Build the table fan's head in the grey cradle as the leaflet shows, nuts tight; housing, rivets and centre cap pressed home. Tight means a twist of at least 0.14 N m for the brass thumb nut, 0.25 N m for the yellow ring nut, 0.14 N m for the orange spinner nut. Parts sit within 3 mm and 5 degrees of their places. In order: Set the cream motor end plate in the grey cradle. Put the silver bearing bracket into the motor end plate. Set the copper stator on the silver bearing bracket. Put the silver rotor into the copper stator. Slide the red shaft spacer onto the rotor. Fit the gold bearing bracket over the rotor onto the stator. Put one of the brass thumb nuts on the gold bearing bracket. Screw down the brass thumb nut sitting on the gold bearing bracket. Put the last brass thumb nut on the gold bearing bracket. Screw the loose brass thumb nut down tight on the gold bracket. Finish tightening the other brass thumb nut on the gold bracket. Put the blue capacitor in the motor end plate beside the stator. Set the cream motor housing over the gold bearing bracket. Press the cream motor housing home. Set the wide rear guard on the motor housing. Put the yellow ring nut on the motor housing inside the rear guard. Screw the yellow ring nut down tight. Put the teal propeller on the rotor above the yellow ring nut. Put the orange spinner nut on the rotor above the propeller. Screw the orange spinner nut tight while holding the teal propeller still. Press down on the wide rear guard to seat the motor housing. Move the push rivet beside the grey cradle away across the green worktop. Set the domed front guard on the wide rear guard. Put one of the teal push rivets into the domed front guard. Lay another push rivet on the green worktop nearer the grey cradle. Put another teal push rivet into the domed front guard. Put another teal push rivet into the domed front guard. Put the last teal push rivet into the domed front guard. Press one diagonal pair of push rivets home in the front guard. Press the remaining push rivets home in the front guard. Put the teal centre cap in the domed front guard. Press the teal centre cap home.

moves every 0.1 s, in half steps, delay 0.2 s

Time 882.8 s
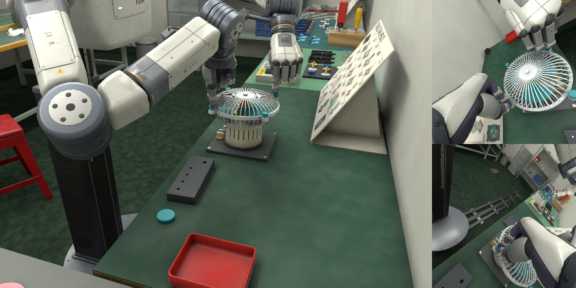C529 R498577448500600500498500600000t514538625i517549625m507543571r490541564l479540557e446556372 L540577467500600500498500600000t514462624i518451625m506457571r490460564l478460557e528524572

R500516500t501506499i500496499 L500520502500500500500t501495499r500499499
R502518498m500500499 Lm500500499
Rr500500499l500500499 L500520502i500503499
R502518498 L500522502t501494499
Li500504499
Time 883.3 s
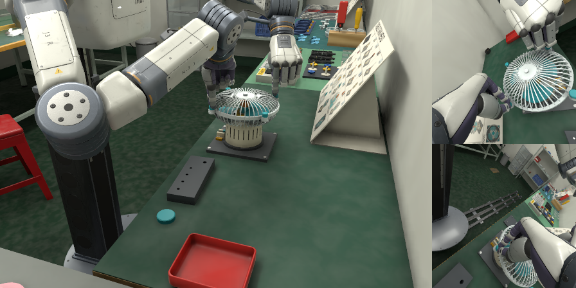C529 R498577448501600500498500600000t514537625i517549625m507543572r490541564l479540557e446556372 L540577467500600499498501600000t514463625i518452625m506457571r490459563l478460557e528525572

R502520498 L502524502
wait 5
R502516498m500500499 L502522502
R502512498t501504499i500499500m500500501r500500501l500500501 L502518502t501496499i499502499m500500501r500500501
R502504498t501501499i499504500m500500502r500500502l500500502 L502508502t501499499i499496500m500500503r500500502l500500501
R502492498t501500500i499507501m500500504l501499503 L502498502t501500500i498493501m500500504r500501503l500500502
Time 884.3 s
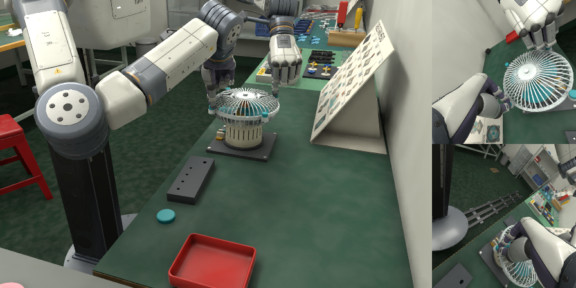C529 R498577448501600500498500600000t514538625i517549625m507543571r490541563l478540557e446556372 L539577467501600499498501600000t514462625i518451625m506457570r490459563l478460557e528525572

R502478500i499508500r500500502l500500502 L502484502t502501500r500500502
R502468500t501500500i499508501l500500501 L502470500i499494500r500500502
R500470500i500504500r500500501 L500468500r500500501
R498480500 L498478500i500499500l501501501
R500490500 L500490500
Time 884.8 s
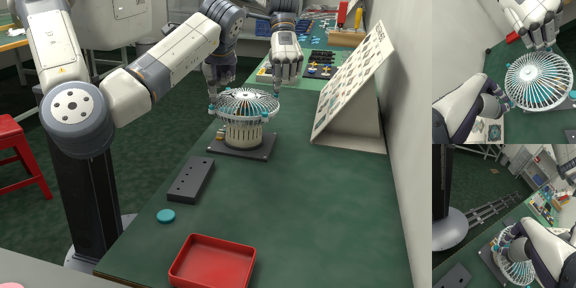C529 R498574448500600500498500600000t514538625i516555626m507543574r490541565l478539559e448555372 L540574467500600500498500600000t515463625i516444626m506457574r490459566l478460559e528524572

hold
Li500501500
hold
hold
hold
